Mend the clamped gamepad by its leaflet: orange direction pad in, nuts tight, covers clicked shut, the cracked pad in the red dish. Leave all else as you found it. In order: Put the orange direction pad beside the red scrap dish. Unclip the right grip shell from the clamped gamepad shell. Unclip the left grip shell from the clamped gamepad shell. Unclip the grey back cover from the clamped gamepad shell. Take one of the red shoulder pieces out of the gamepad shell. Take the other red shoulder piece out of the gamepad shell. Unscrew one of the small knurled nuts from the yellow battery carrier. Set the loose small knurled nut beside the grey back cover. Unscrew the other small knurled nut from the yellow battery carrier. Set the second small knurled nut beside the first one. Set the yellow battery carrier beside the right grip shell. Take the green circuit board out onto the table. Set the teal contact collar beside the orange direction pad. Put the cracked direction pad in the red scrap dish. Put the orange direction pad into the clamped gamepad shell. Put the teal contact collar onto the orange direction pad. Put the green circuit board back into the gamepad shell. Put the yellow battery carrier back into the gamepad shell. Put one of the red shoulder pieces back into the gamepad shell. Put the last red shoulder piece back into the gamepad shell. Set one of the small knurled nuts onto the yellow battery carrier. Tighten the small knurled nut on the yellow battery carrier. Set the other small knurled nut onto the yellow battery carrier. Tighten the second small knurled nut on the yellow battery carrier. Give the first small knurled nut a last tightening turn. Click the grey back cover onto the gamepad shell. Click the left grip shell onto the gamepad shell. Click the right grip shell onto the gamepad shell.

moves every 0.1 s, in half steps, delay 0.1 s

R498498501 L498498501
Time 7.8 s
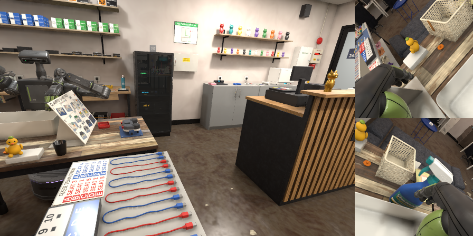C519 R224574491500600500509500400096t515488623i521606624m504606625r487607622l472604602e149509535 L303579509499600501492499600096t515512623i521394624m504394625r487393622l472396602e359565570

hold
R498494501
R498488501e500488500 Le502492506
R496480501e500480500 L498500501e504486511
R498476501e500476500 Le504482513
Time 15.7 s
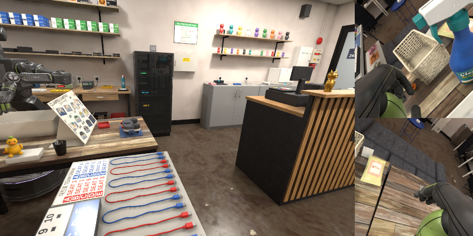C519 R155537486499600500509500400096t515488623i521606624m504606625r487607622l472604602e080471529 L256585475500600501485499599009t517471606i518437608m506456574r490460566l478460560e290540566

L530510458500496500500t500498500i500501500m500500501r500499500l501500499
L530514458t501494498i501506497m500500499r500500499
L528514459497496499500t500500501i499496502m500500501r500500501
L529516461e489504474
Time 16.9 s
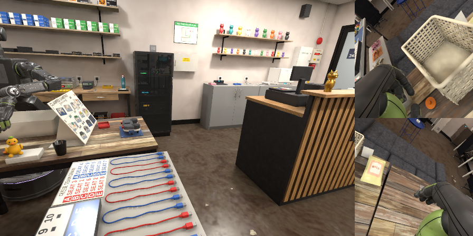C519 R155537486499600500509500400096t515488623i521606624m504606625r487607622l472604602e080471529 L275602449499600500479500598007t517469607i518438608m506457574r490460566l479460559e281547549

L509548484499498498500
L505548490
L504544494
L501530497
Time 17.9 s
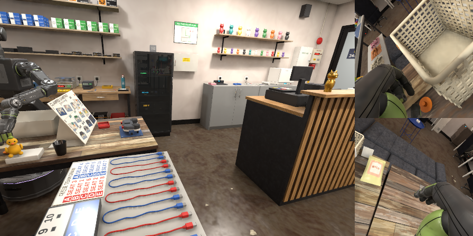C519 R155537486499600500509500400096t515488623i521606624m504606625r487607622l472604602e080471529 L278615445500600500478500598007t517469607i518438608m506457574r490460566l479460559e276554544

hold
L496494501
hold
hold
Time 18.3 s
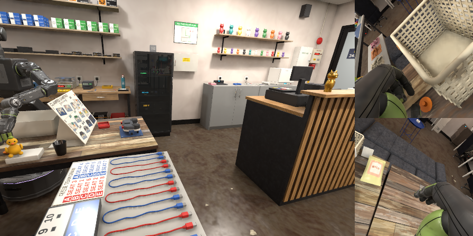C519 R155537486499600500509500400096t515488623i521606624m504606625r487607622l472604602e080471529 L278615445500600500478500598007t517469607i518438608m506457574r490460566l479460559e276554544

L500510500
L502524499
L504530499
L504526499
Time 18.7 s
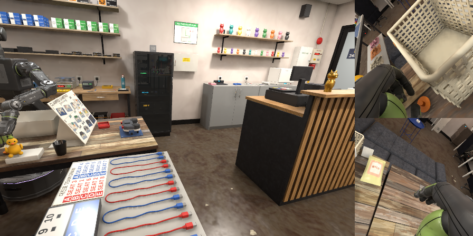C519 R155537486499600500509500400096t515488623i521606624m504606625r487607622l472604602e080471529 L278618445500600500478500598007t517469607i518438608m506457574r490460566l479460559e275555543

L501516502
hold
hold
hold
L500502500
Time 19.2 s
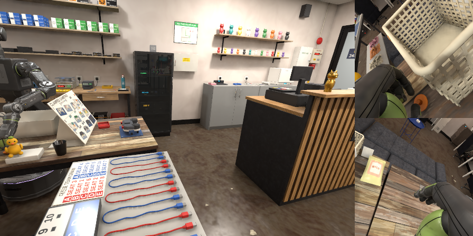C519 R155537486499600500509500400096t515488623i521606624m504606625r487607622l472604602e080471529 L279622445500600500478500598007t517469607i518438608m506457574r490460566l479460559e274556543

L500508500
L498514501
L499518503
L498512501
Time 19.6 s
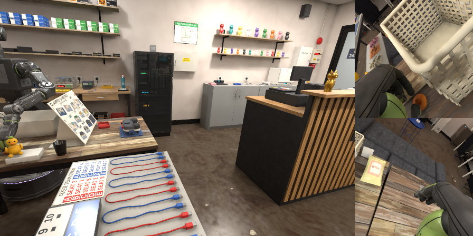C519 R155537486499600500509500400096t515488623i521606624m504606625r487607622l472604602e080471529 L279624445500600500478500598007t517469607i518438608m506457574r490460566l479460559e273557542

L498504501
hold
L497498503
Lt500495500i501505500
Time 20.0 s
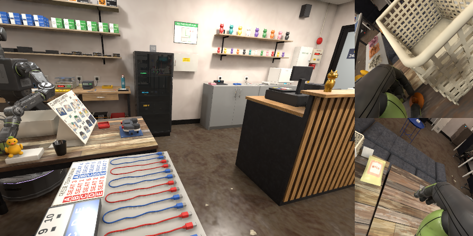C519 R155537486499600500509500400096t515488623i521606624m504606625r487607622l472604602e080471529 L279626445500600500478500598007t517469607i518438608m506457574r490460566l479460559e272558542

hold
Li500505500
Li500505500
Lt500502499i500501499
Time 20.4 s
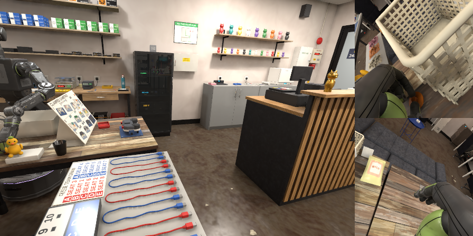C519 R155537486499600500509500400096t515488623i521606624m504606625r487607622l472604602e080471529 L279626445500600500478500598001t517465607i519442608m506457574r490460566l479460559e272558542

Lt501500498i501503498m500500498r500500498l500500499
Lt501498498m500500497r500500497l500500497
Lm500500497
L498496501t500497499i500503499m500500497r500500497
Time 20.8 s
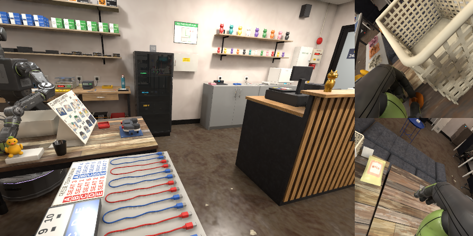C519 R155537486499600500509500400096t515488623i521606624m504606625r487607622l472604602e080471529 L279626445500600500478500598001t518466606i519444607m506457573r490460564l479460558e272558542

L498492501t500497499m500500497r500500497l500500498
L498488501m500500497l500499498
L499486503m500500497r500500497l500499498
L499488503t500496499m500500497r500499498l500499498
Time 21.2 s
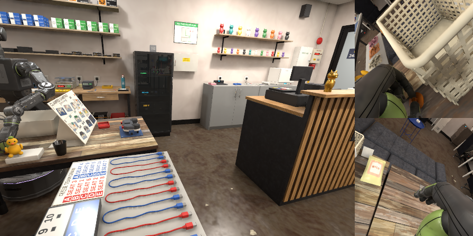C519 R155537486499600500509500400096t515488623i521606624m504606625r487607622l472604602e080471529 L279625444500600500478500598000t518465606i519444607m506457569r490460561l478460555e272558542

Lr500499498
hold
hold
L498480501e506486498
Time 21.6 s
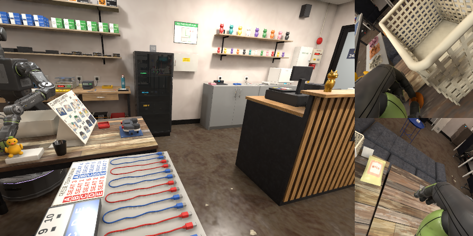C519 R155537486499600500509500400096t515488623i521606624m504606625r487607622l472604602e080471529 L279624445500600500478500598000t517465606i519444608m506457566r490459559l478459553e273558542

L499462503t500498499m500499500r500499500
L497446505500502500500
L498438507500504500500
L496430508500508500500
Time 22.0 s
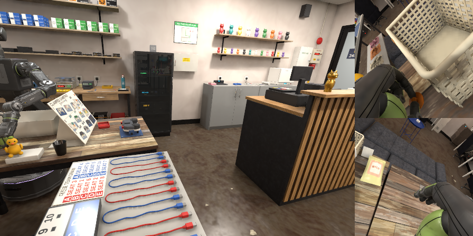C519 R155537486499600500509501400096t515488623i521606624m504606625r487607622l472604602e080471529 L279618445500600500478500598000t517465606i519444608m506456566r490458559l478459553e275554543

L496426512500510500500
L493426517500512500500m500500501
L492428520500516500500r500500501l501500501
L491432524500520500500
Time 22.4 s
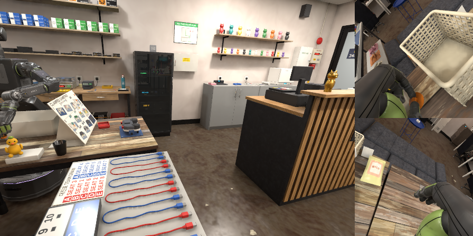C519 R155537486499600500509500400096t515488623i521606624m504606625r487607622l472604602e080471529 L278603447500600500485500599000t517465606i519444608m506456566r490458559l478459553e279549547

L490434527503522501500
L489438531503524501500
L488438532500526500500
L487442536500526500500
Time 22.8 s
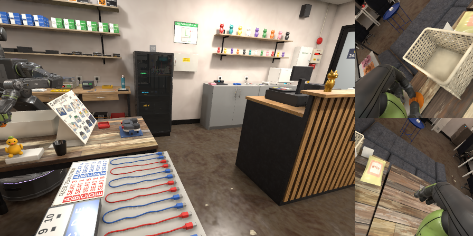C519 R155537486499600500509500400096t515488623i521606624m504606625r487607622l472604602e080471529 L277589452500600500502500600000t517465606i519444608m506456567r490458560l479459554e283544551

L487444536500528500500
L486448539500530500500
L484452541503530501500
L484456541503532501500e510478518
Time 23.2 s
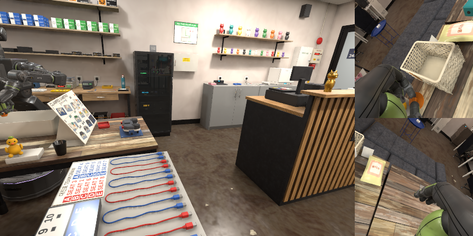C519 R155537486499600500509500400096t515488623i521606624m504606625r487607622l472604602e080471529 L274577460500600499523501597000t517465606i519444608m506456567r490458560l479459554e287540557

L484456541500532500500e510482522
L485458543500532500500
L486460545502534499500
L484462546502534499500
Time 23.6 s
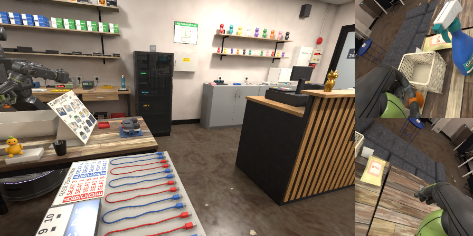C519 R155537486500600500509500400096t515488623i521606624m504606625r487607622l472604602e080471529 L271568469500600499546501589000t517465606i519444608m506456567r490458560l479459554e289536562

L484460546501534502500
L484462546503534501500
L484462546502534499500
L483462544500534500500
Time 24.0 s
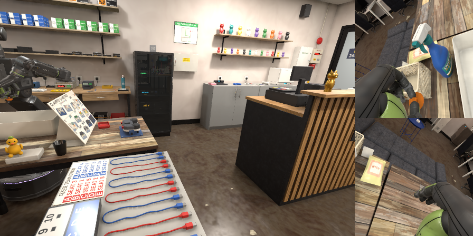C519 R155537486499600500509501400096t515488623i521606624m504606625r487607622l472604602e080471529 L268560478500600500567500574000t517465606i519444608m506456567r490458560l479459554e290534565

L483462544500534500500
L484462546502534499500
L484462546503534501500
L483464544503534501500
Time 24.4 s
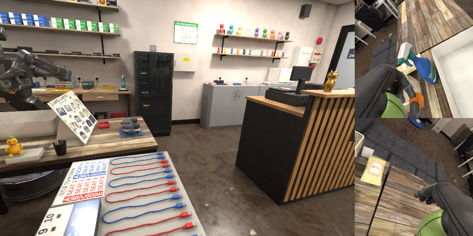C519 R155537486499600500509500400096t515488623i521606624m504606625r487607622l472604602e080471529 L264553488501600499584500554000t517465606i519444608m506456567r490458560l479459554e290533566

L484466541502532499500
L485478537500526500500
L488490527500520500500
L492496515
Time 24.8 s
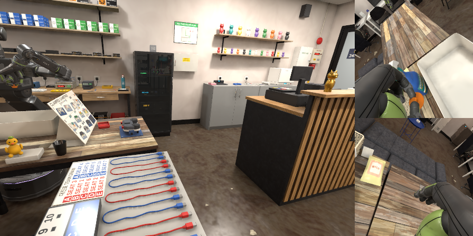C519 R155537486499600500509500400096t515488623i521606624m504606625r487607622l472604602e080471529 L261546496500600499594500534000t517465606i519444608m506456567r490458560l479459554e290531566

L496496506502504499500
L499498503
hold
hold
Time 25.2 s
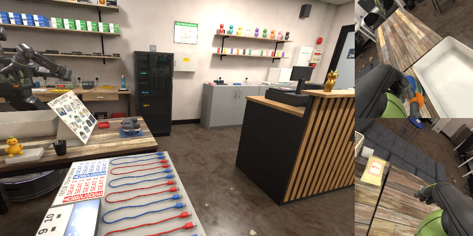C519 R155537486499600500509500400096t515488623i521606624m504606625r487607622l472604602e080471529 L261546498500600500596500528000t517465606i519444608m506456567r490458560l479459554e290531566

B500503501
B500508503
B499515505
B499521507
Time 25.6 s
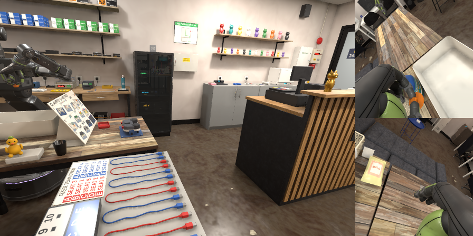C519 R156537486500600500509500400096t515488623i521606624m504606625r487607622l472604602e082471529 L262546498501600500596499529000t517465606i519444608m506456567r490458560l479459554e292531567

B498527510
B498532512
B498537513
B498541515
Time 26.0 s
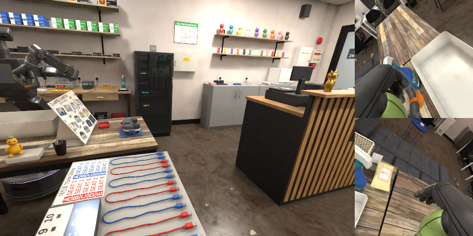C519 R171537487500600500512501401096t515488623i521606624m504606625r487607622l472604602e095471528 L276546503501600500595499532000t517465606i519444608m506456567r490458560l479459554e304531572

B497546517
B496550518
B496554518
B496556520
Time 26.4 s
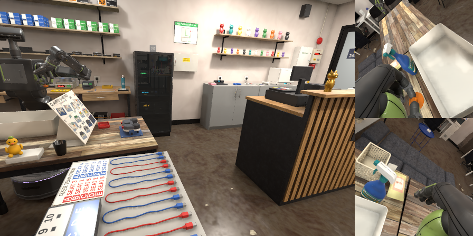C519 R195537491500600500517501401096t515488623i521606624m504606625r487607622l472604602e117471528 L299546512501600500593499536000t517465606i519444608m506456567r490458560l479459554e324531583

B496559521
B496560522
B496561522
B496562522
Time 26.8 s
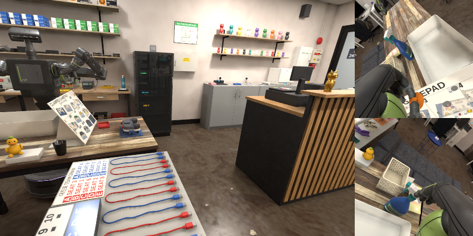C519 R227537498499600500523500403096t515488623i521606624m504606625r487607622l472604602e146471530 L330546525500600500591500542000t517465606i519444608m506456567r490458560l479459554e349531597

B496562522
B496562522
B496560522
B496558521
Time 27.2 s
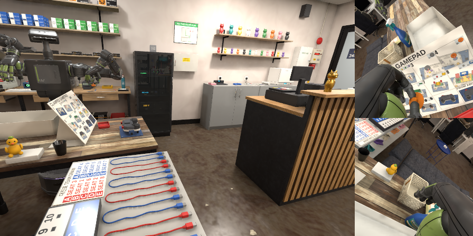C519 R260537507499600500529501404096t515488623i521606624m504606625r487607622l472604602e177471534 L361546541500600500588500548000t517465606i519444608m506456567r490458560l479459554e375531614

B496556520
B497553519
B497549518
B497545516
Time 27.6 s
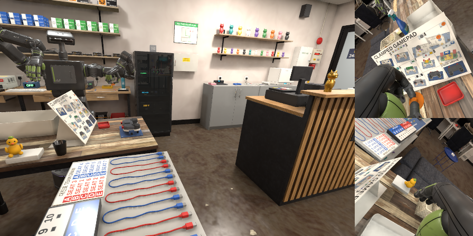C519 R289537518499600500535500406096t515488623i521606624m504606625r487607622l472604602e205471539 L388546558500600500585500553000t517465606i519444608m506456567r490458560l479459554e398531631

B497541514
B498536513
B498531511
B499526509
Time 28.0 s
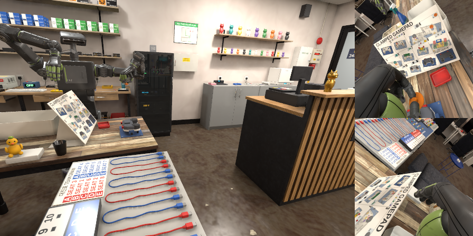C519 R311537526499600500539500408096t515488623i521606624m504606625r487607622l472604602e225471544 L407546571500600500582500557000t517465606i519444608m506456567r490458560l479459554e414531645

B499520507
B499514505
B500508503
hold
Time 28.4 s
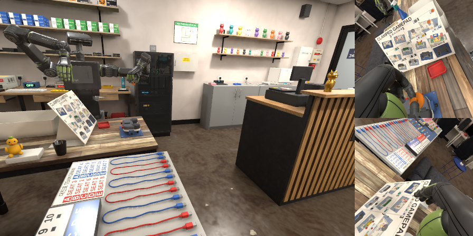C519 R321537531499600500541501409096t515488623i521606624m504606625r487607622l472604602e235471547 L417546578500600500581500559000t517465606i519444608m506456567r490458560l479459554e422531652

hold
hold
hold
hold
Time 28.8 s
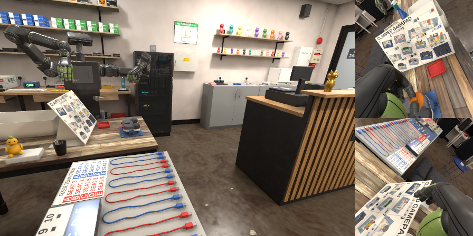C519 R321537531499600500542501409096t515488623i521606624m504606625r487607622l472604602e236471547 L417546578500600500581499559000t517465606i519444608m506456567r490458560l479459554e422531652

hold
hold
hold
hold
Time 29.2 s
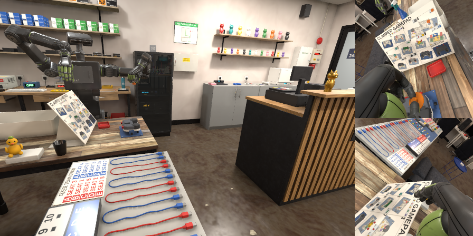C519 R322537531499600500542500409096t515488623i521606624m504606625r487607622l472604602e237471547 L417546578500600500581500559000t517465606i519444608m506456567r490458560l479459554e422531652

L489514491500498500500
L481532481500496500500
L474550473500494500500
L469558466498492501500
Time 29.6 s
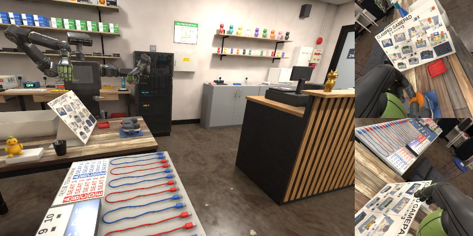C519 R322537531499600500542500409096t515488623i521606624m504606625r487607622l472604602e237471547 L415550576500600500580500560000t517465606i519444608m506456567r490458560l479459554e422533652

L466564463498490501500
L464564463498490501500
L464564463498492501500
L466564461498492501500
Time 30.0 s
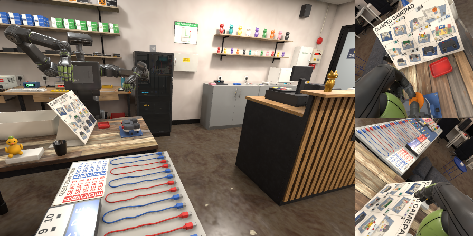C519 R322537531499600500542500409096t515488623i521606624m504606625r487607622l472604602e237471547 L409564568500600500575500566000t517465606i519444608m506456567r490458560l479459554e422537651

L466564461498492501500
L466564463500490500500
L466564463500490500500e497520478
L466564463497492499500
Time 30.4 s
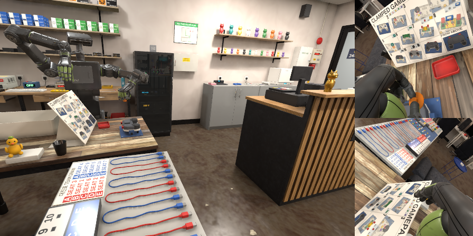C519 R322537531499600500542500409096t515488623i521606624m504606625r487607622l472604602e237471547 L402578559499600500571500571000t517465606i519444608m506456567r490458560l479459554e421542647

L466562461497492499500
L466564461498490501500
L466564463498490501500
L466564463498492501500
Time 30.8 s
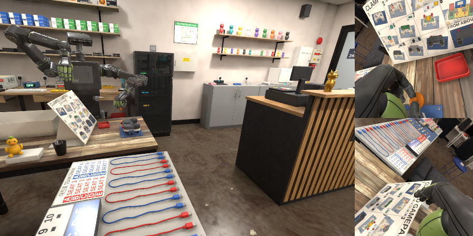C519 R322537531499600500542500409096t515488623i521606624m504606625r487607622l472604602e237471547 L396593550499600500566501575000t517465606i519444608m506456567r490458560l479459554e420548641

L466564463498492501500
L466564463497490499500
L466564463497490499500
L466560463498492501500
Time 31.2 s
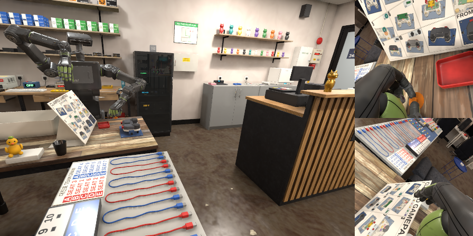C519 R322537531499600500542500409096t515488623i521606624m504606625r487607622l472604602e237471547 L389608542499600499561501580000t517465606i519444608m506456567r490458560l479459554e417556633

L473550469500494500500
L479538475499494498500
L487520487
L495504497
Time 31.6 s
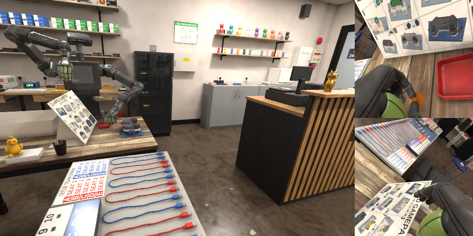C519 R322537531499600500542500409096t515488623i521606624m504606625r487607622l472604602e237471547 L384620535499600499556501583000t517465606i519444608m506456567r490458560l479459554e412562627

hold
hold
L498504501
R498498501 L498510501
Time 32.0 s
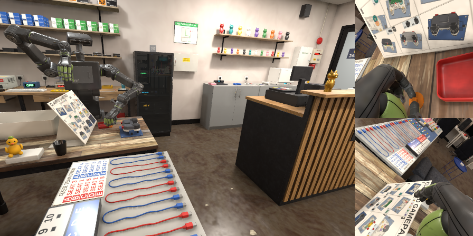C519 R322537531499600500542500409096t515488623i521606624m504606625r487607622l472604602e237471547 L383621534499600499556502583000t517465606i519444608m506456567r490458560l479459554e412563626

L498514501e499500496
L498512501
L498512501
L498512501
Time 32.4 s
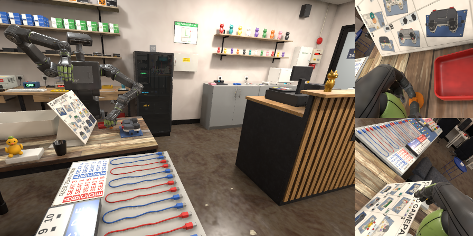C519 R322537531499600500542500409096t515488623i521606624m504606625r487607622l472604602e237471547 L383624534499600499556502583000t517465606i519444608m506456567r490458560l479459554e412563626

L498508501
L498504501
hold
Lt500498499
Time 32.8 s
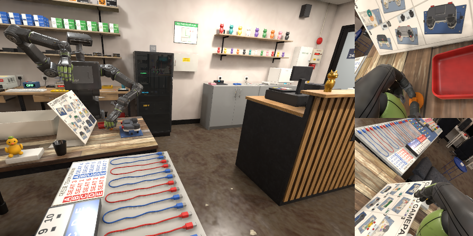C519 R322537531499600500542500409096t515488623i521606624m504606625r487607622l472604602e237471547 L383626534499600499556502583000t517465606i519444608m506456567r490458560l479459554e411564626

Lt500499500i500501500
Lt500501500i500499500
Lt500503500i500497500
Lt500505500i499495500
Lt500506500i499493500m500501503r500500502l500500502
Lt500502500i499495500m500501505r500500503
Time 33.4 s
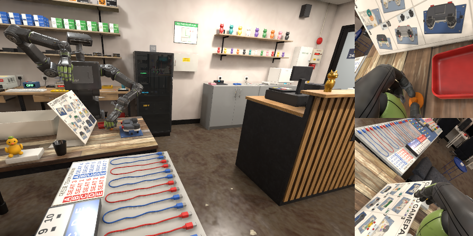C519 R322537531499600500542500409096t515488623i521606624m504606625r487607622l472604602e237471547 L383626534499600499556502583005t517468606i518441608m506456567r490458560l479459554e411564626

Li499496500m500500502
Lm500500504r500500502l500500502
L498490501m500500502r500500502
L498482501m500500503
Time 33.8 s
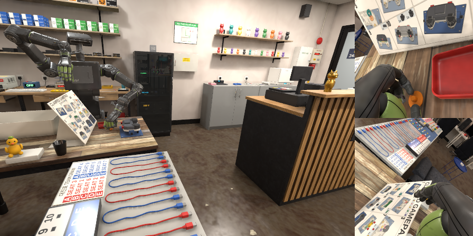C519 R322537531499600500542500409096t515488623i521606624m504606625r487607622l472604602e237471547 L383626534499600499556502583009t517470606i518436608m506456571r490458563l479459556e411564626

L498474501i500501500m500500502l500501501
L499470503r500501501
L499464503
L498466501r500501501l500501501
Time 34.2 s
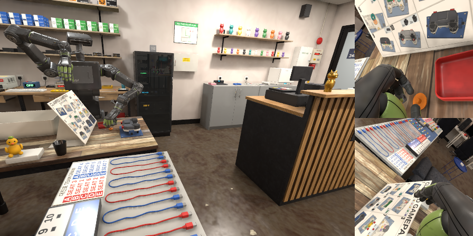C519 R322537531499600500542500409096t515488623i521606624m504606625r487607622l472604602e237471547 L383622534499600499556502583009t517470606i518436608m506457574r490458564l478460558e412562626

L498478501r500501501
hold
Ll501500501
hold
